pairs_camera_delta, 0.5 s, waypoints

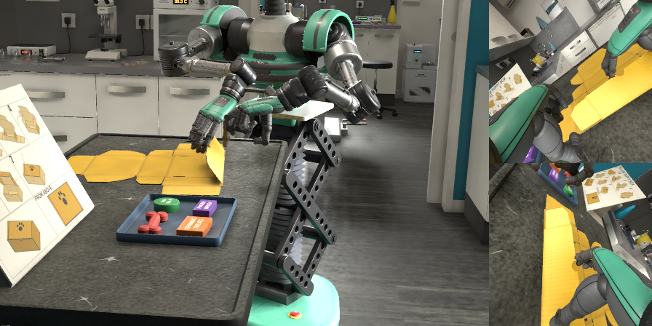R -81 -45 1939, -20 94 28, -48 15 -86, 96, tips 15 -13 123, 19 109 123, 4 106 125, -13 107 122, -28 104 102. L -4 -53 1758, -35 91 24, 94 35 6, 29, tips 16 -16 107, 16 -77 108, 6 -43 75, -10 -40 66, -22 -39 60. Base. Camera 484, 2 -97 -25

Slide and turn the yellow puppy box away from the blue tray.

R: position x=+5 y=+6 z=+3 rotation rx=+1.4 ry=-0.6 rz=-0.6 grip=-6 thumb thumb_x=-1 thumb_y=+1 thumb_z=+0 index index_x=+7 index_y=-16 index_z=+6 ring ring_x=+0 ring_y=+0 ring_z=+0 | L: position x=+2 y=+2 z=-1 rotation rx=+0.0 ry=+0.5 rz=+0.2 grip=+1 thumb thumb_x=+0 thumb_y=+0 thumb_z=-1 index index_x=+0 index_y=+0 index_z=+0 middle middle_x=+0 middle_y=+0 middle_z=-1 ring ring_x=+0 ring_y=-1 ring_z=+0 little little_x=+1 little_y=+0 little_z=+0 | base forward=+0 left=+0 turn_left=+0.0
